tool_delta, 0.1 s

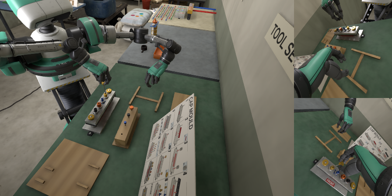R -201 518 647, 4 100 0, 99 -4 -10, 9, tips 15 33 124, 24 56 125, 6 58 125, -10 43 56, -22 41 51. L 55 567 710, -1 100 1, 80 1 60, 31, tips 15 -24 125, 24 -70 126, 7 -70 126, -10 -40 66, -21 -39 60. Base. Camera 702, 3 70 72, 100 -4 0

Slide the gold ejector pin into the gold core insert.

R500500504500500500491t500511497i498495498m501495498r500500500l500500500 L500500500t500500500i500500500m500499500l501500499 B500500500
